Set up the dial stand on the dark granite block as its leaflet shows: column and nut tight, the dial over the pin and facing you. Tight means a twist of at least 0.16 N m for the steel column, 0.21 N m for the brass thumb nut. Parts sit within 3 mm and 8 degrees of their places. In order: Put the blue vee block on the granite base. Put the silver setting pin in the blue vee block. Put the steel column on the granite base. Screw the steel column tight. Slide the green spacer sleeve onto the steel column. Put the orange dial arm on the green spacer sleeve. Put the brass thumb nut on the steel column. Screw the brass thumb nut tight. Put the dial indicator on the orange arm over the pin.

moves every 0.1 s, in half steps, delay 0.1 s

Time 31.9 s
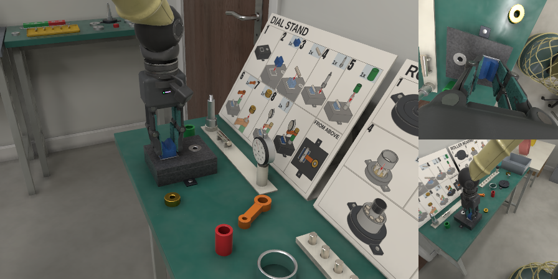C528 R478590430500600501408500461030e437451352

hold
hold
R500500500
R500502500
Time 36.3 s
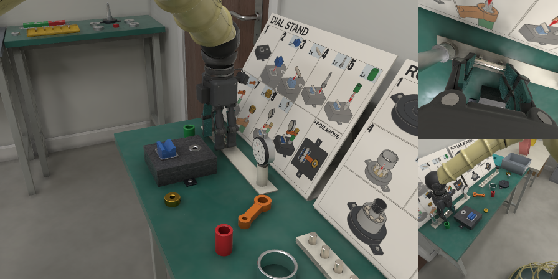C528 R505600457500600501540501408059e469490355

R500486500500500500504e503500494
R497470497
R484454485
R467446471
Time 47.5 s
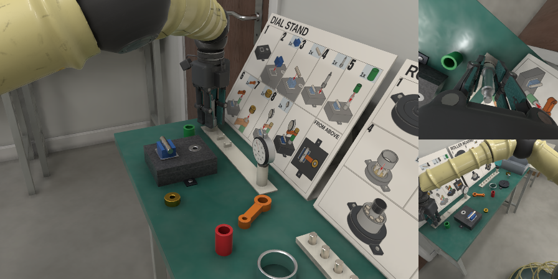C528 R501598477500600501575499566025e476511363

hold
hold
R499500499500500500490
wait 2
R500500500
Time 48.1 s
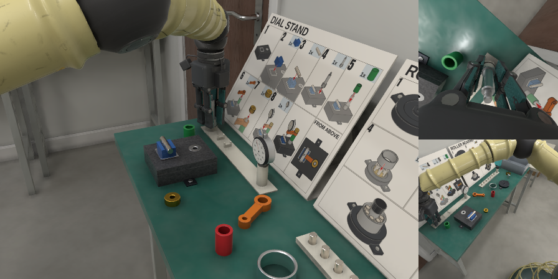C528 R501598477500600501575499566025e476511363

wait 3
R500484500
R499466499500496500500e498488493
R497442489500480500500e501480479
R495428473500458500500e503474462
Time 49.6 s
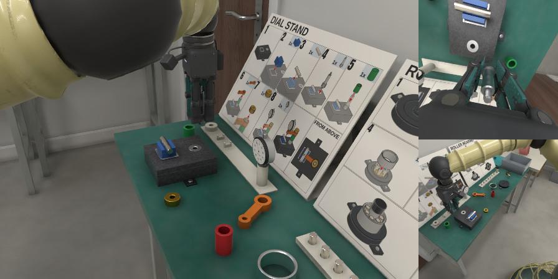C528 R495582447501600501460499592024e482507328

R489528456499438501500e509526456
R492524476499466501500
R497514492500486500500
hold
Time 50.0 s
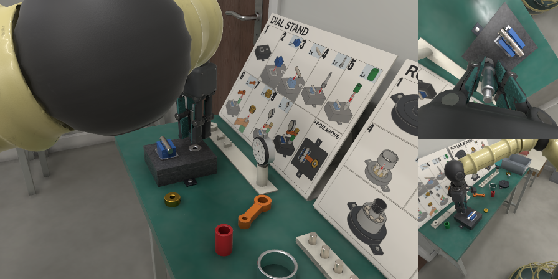C528 R492587437500600501424499565024e484513318

R500498500500500500500
hold
hold
R499500499
R498502496
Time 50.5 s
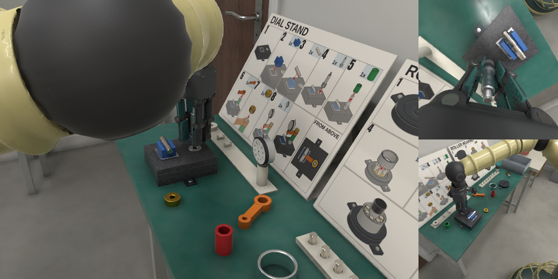C528 R492588437500600501422499562024e484513318

R500504497
R499506499
R499506501
R499506501
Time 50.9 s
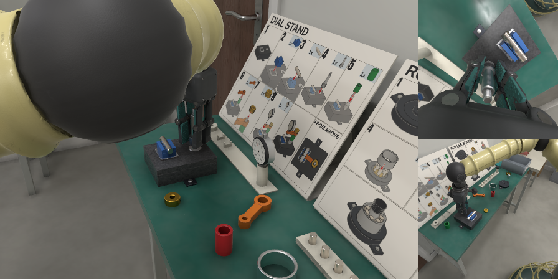C528 R492589436500600501422499562024e484513317

hold
hold
R499502499499542499500e499494501
R499502499499586499500
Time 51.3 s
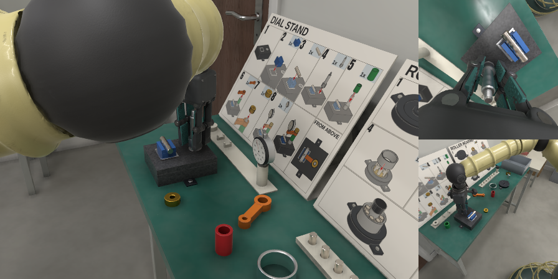C528 R492590436500600501422500562024e484514317

R499502499500602500500e493478504
R499502499500604500500
R499502499500604500500e492476509
R499502499499602499500
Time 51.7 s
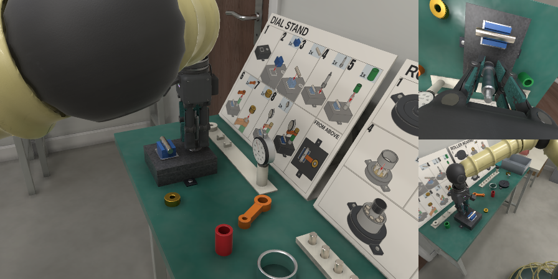C528 R492590436501600501480499598024e483509318

R499502499499604501500e492476509
R497502497499606501500
R497502497499606501500e489472509
R497502497497608500500e489474512
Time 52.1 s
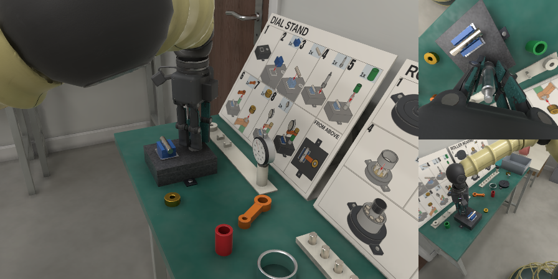C528 R492590436500600501546499589024e481503320

R497502497497608500500
R497502497499608501500e486468514
R497502497499608501500
R497502497499608501500e483466517
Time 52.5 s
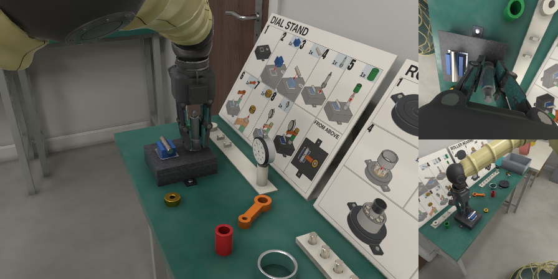C528 R492590436501600501596499529024e478497322

R496502499499608501500
R496500499499608501500e481464520
R497502500499608501500
R497500500499610501500e477462525
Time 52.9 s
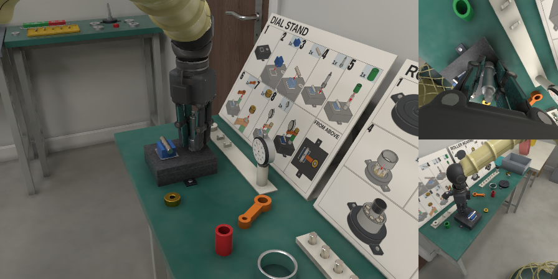C528 R492590436501600501582500442024e474489326

R499500499499612501500
R499500499499612501500e470456529
R499500499499612501500
R499500499500614500500e463454536
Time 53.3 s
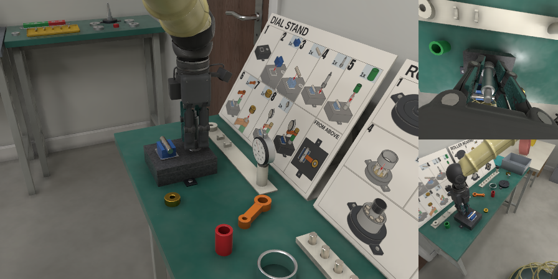C528 R492590436500600501523501403024e468480331

R499500499500616500500
R499500499500618500500e453452546
R500500500497618500500
R500500500497614500500e449454556
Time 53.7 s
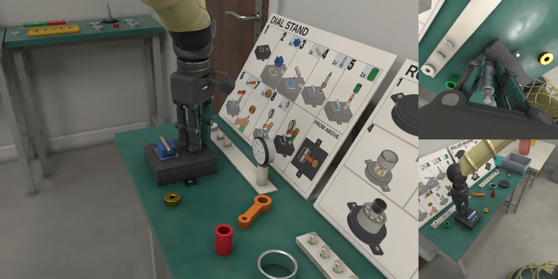C528 R492591436500600502433502426024e460469339

R500500500499590499500
R501500499499558499511
R501500499499528499500
hold
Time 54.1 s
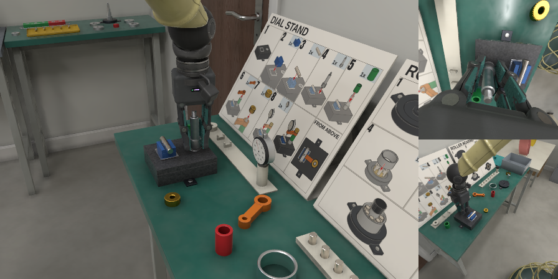C528 R492591436500600502402501480024e451462349

R499500501500502500500
R499500501500500500500
hold
hold
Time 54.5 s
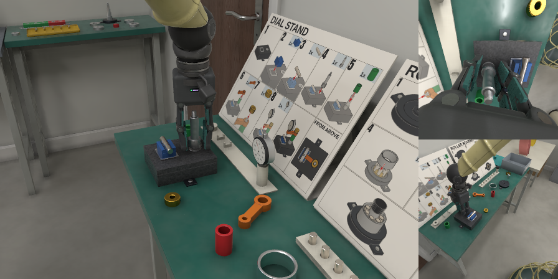C528 R492591436501600501401501488035e450461350

R499500499500450500500e529522470
R497500500500400500500
R501502499500382500500e557548444
R500500500500382500500
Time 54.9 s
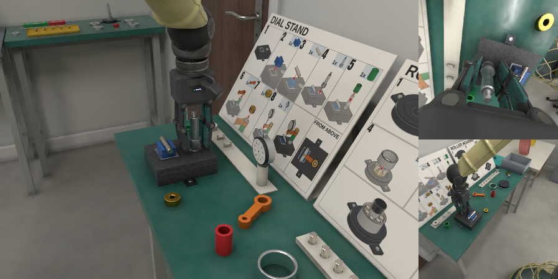C528 R492591436500600501412501453035e455465345

R499500501500384500500e548552452
R499500501500386500500
R500500500500388500500e542550462
R499500501500388500500
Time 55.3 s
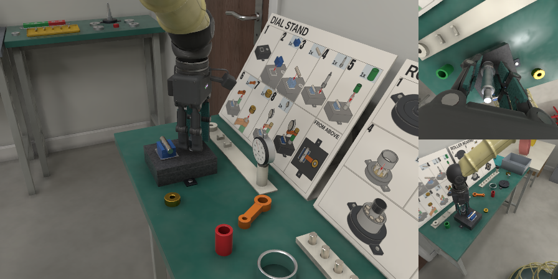C528 R492591436500600501480501402035e465476334

R499502501500388500500e533548471
R500502500500390500500
R500500500500392500500e526544475
R499498499500392500500
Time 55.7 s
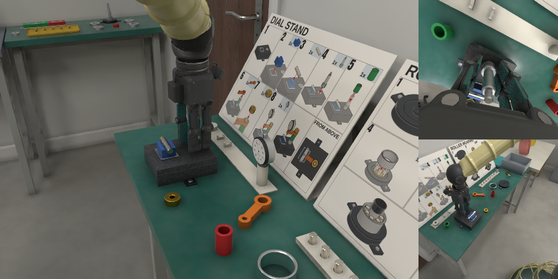C528 R492591436500600501559501419035e472485328

R499500499500392500500e522542480
R499500501500392500500
R499502501500392500500e519540485
R500500500500392500500
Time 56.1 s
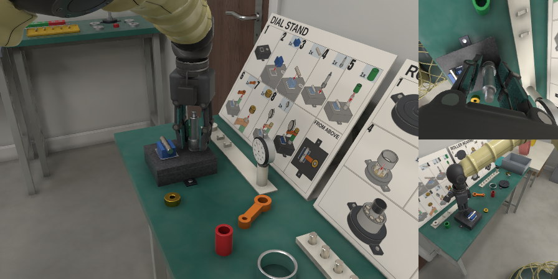C528 R492591436500600501599500487035e477494324

R500502500500392500500e517536485
R499500501500394500500
R500500500500396500500e514532488
R499500501500398500500
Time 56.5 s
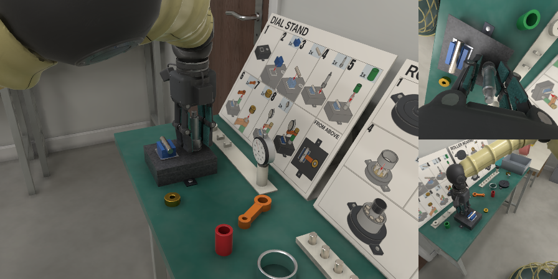C528 R492591436500600501578500563035e480501321

R500500500500398500500e511530491
R499500501500396500500
R500500500500396500500e510528490
R499500501500396500500
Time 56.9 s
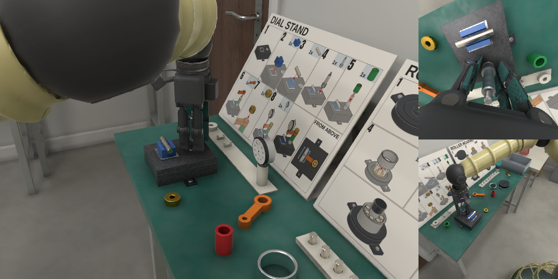C528 R492591436500600500512500599035e482507319

R500502500500396500500e508528494
R499500501500398500500
R499500499501418501500e506520494
R500498500500444500481
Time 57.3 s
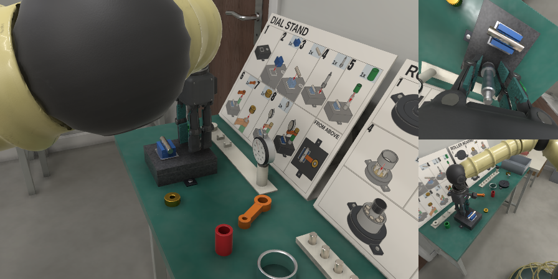C528 R492591436501600501447500585035e484513318

R500500500500470500500
R499500501
R499500501500498500500
hold
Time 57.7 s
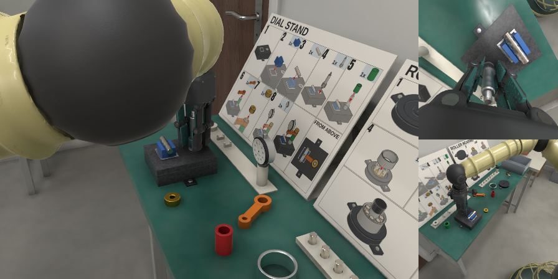C528 R492591436500600501420500560025e485514317

hold
R499500501500544500500e499494499
R499500501500586500500e497490503
R500500500500602500500
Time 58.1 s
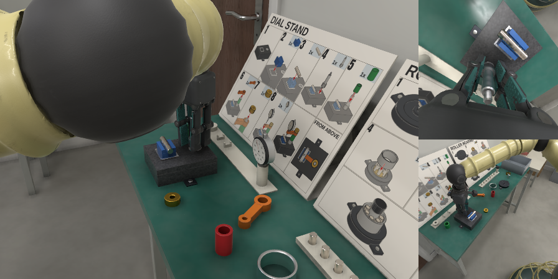C528 R492591436500600501435500576025e484514318

R500500500500604500500e493476504
R500500500500604500500
R500500500500604500500e492476506
R500500500500604500500
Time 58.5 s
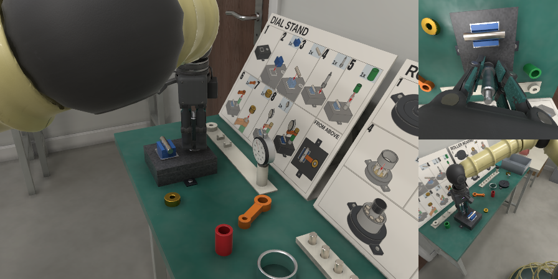C528 R492591436500600501506499600025e483509319

R499500499500604500500e490474507
R499500499499604499500
R499500499499604499500e489472509
R500500497500604500500
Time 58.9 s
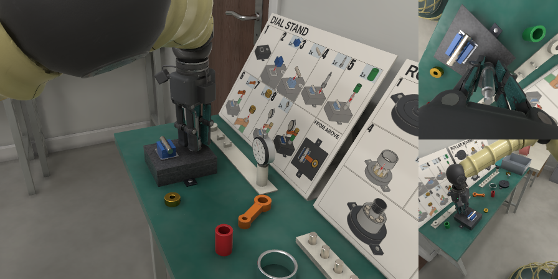C528 R492591437501600501574499567025e481503320

R500500497500604500500e487470510
R499500499499606501500
R499500499499608501500e482464516
R497500497499608501500
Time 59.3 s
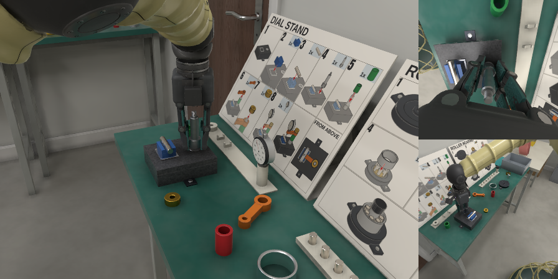C528 R492591437500600502600500494024e478496323

R497500497499608501500e481462517
R497500497497608500500e481464520
R497500497499608501500
R497500497499610501500e474458525
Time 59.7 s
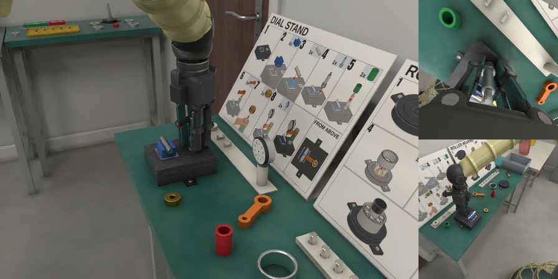C528 R492591437501600501572501430024e474488326

R497500497499612501500
R497500497499612501500e467454532
R499498499497612500500e464454535
R499498499497614500500
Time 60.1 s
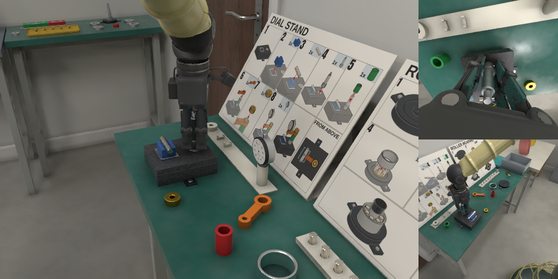C528 R492591436500600502486502401024e468479332

R499498499497618500500e456450546
R499498499497620500500
R499498499499618501500e449452551
R499498499497596500500
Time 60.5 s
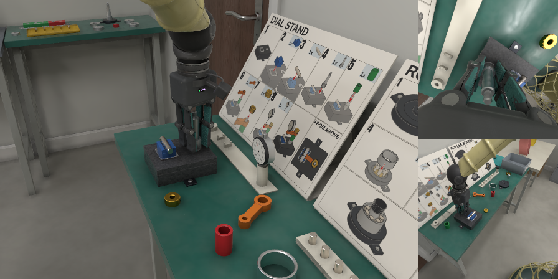C528 R492591436500600502415501448024e458468341

R499498499497564500511e470476532
R499498499499534499500
R499498499500512500500
hold
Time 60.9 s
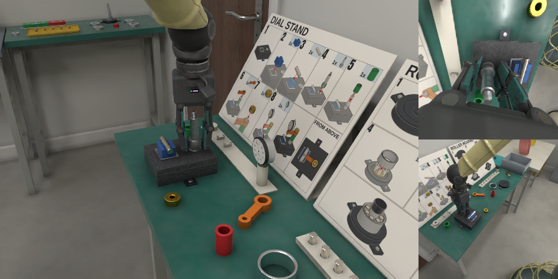C528 R492591436501600501401501487035e452463348

hold
R500500500499500499500
hold
hold
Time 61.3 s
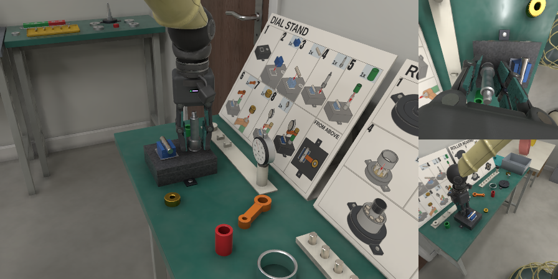C528 R492591436501600501401501488036e451462348

hold
R500500500500450500500e528520474
R499500501500400500500
R501502499501382501500e554548446
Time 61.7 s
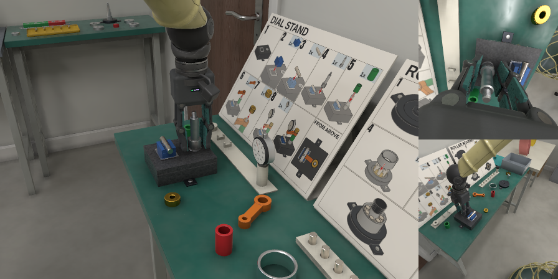C528 R492591436501600501404501474035e453464346

R500502500500382500500e553552448
R499500501500384500500
R499500501500386500500e542550459
R500500500500386500500
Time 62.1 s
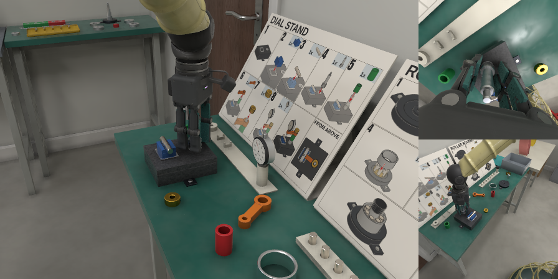C528 R492591436500600501469501405035e464474336

R500500500500388500500e536550468
R499500501500390500500
R499502501500390500500e529546475
R500500500500390500500
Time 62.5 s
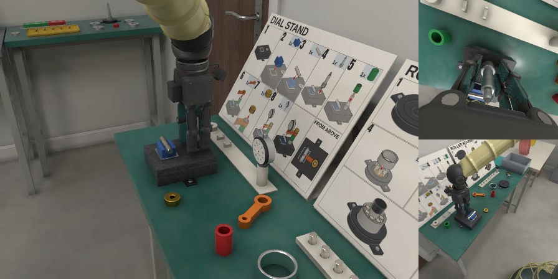C528 R492591436500600501550501413035e471484329

R500500500500392500500e524542478
R499500501500392500500
R499502501500392500500e519540485
R500500500500394500500
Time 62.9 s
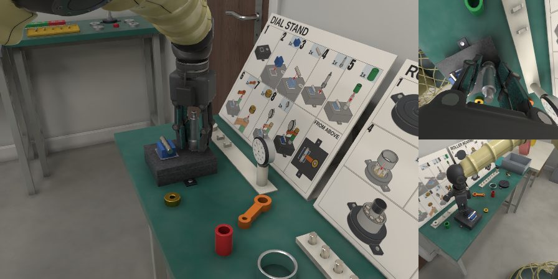C528 R492591436500600501597500477035e476493324

R499500499500392500500e517536485
R499498501500392500500
R499502501500394500500e515536490
R500500500500396500500
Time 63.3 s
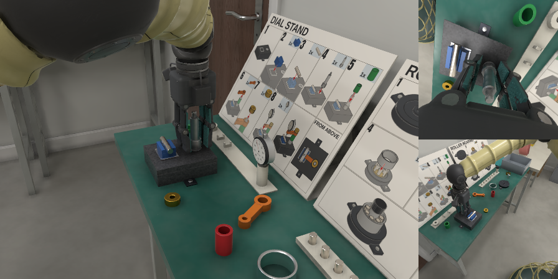C528 R492591436500600501584499555036e480500321

R500502500500398500500e511530491
R499500501500398500500
R499500501500396500500e510528493
R500498500500396500500
